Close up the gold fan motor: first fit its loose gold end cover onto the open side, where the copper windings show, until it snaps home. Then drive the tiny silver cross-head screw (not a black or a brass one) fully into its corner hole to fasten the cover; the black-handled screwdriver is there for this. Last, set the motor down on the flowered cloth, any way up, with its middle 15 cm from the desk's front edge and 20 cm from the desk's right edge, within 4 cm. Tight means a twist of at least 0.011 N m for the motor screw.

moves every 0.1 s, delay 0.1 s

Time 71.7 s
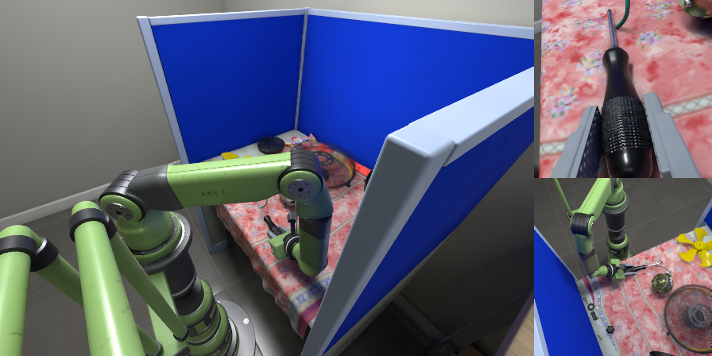C540 R506660369463553576590500544032

hold
hold
R501484500501498497500
R501469500503494492500
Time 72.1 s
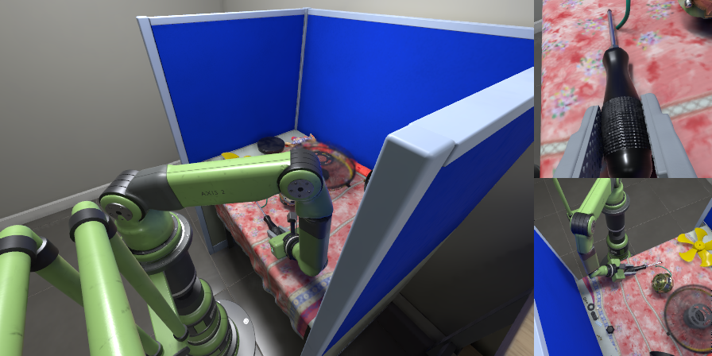C540 R506660369463553576590500544031

R501466500506487484500
R499475500510481477500
R499481499511477472500
R500483499512476470500
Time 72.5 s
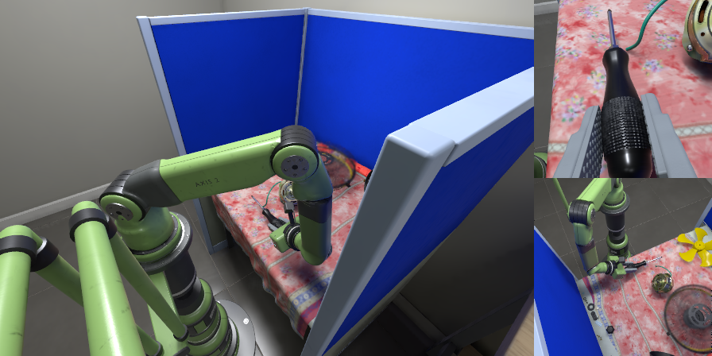C540 R506649369462555574580480556031

R501483499511476470500
R501483499511477471500
R500483500511477471500
R500484500512477471500
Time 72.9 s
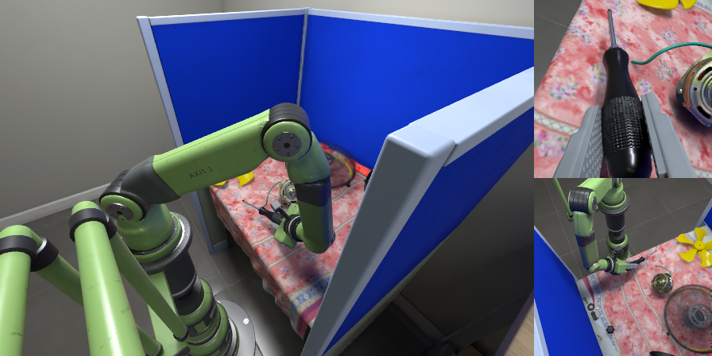C540 R506642368462560571543444571031

R502484501511477471500
R503484502511477470500
R503484503511477470500
R503484504512476470500
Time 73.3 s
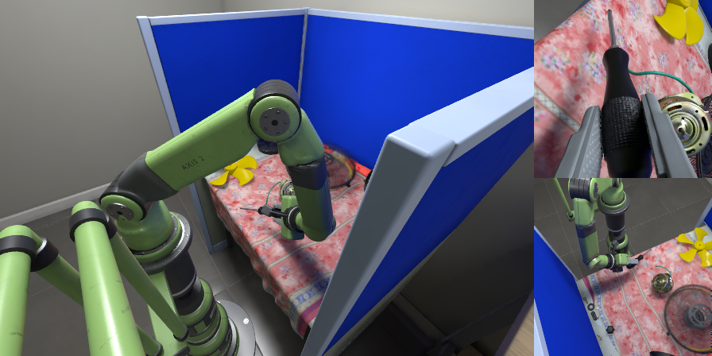C540 R507636368465564568495426567031

R505485505511476471500
R505485506511476471500
R506486507511477471500
R506486508512477470500
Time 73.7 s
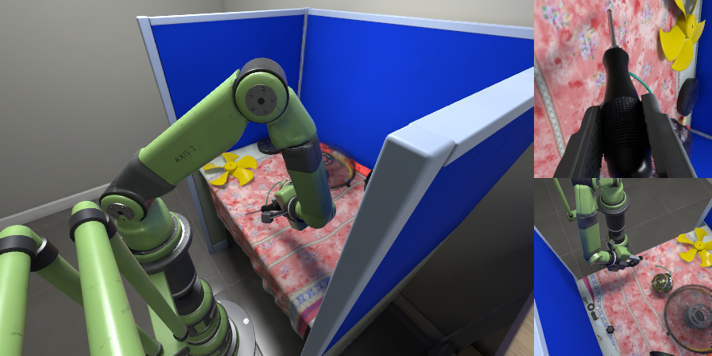C540 R508630370469567568446429546031

R507487509512477470500
R506487509511477471500
R506487509511477470500
R506488508510478472500
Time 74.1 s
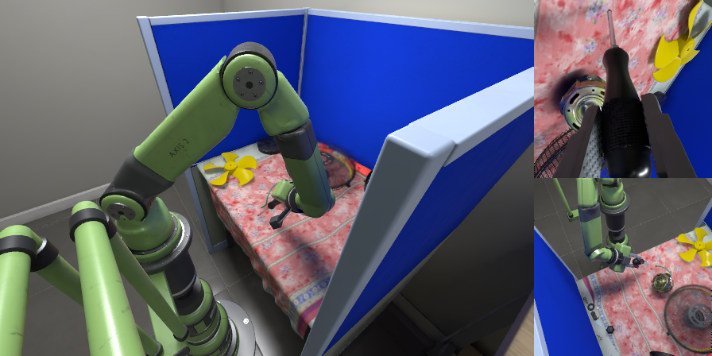C540 R511625374474567569413453513031

R504500502507485481500
R503512494
R501518486
R500515481
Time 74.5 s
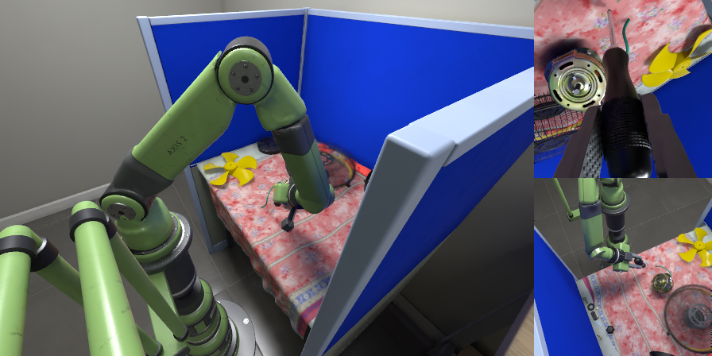C540 R512624375478567571403478490031

R499515477
R498517476
R498517477
R498518478
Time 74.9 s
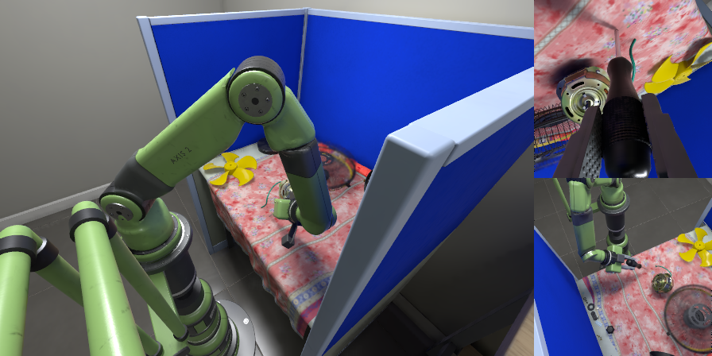C540 R513629367477566572403478490032

R498519478
R497520479
R497520482
R497516485
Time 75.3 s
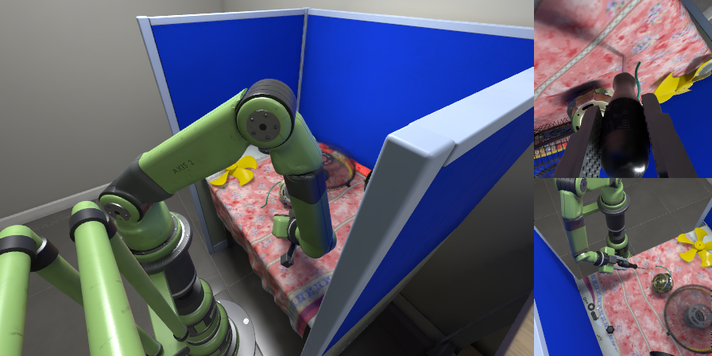C540 R512636358477566572403478490032

R498501491
R500484496
R502473501499500499500
R504471503500501499500
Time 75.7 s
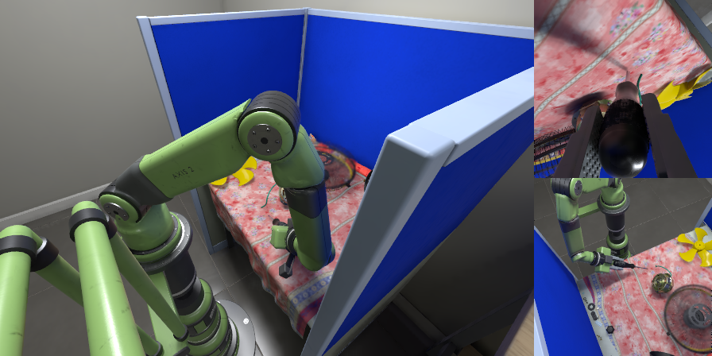C540 R511637354478567571403478490031

R509474506499503497500
R514476508499506494500
R517478511498507492500
R518480511498507492500
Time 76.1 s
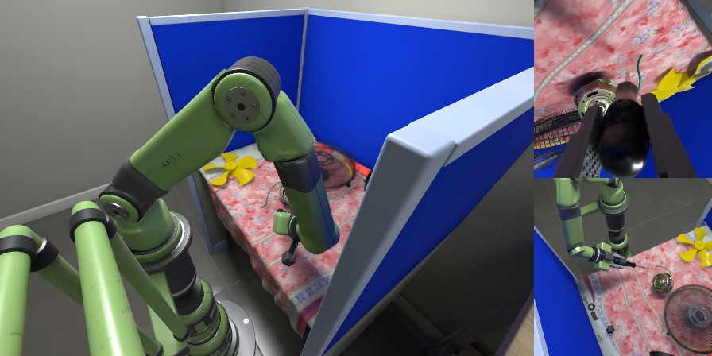C540 R514627356483569571402482494031

R512487508499505494500
hold
R501499500
hold
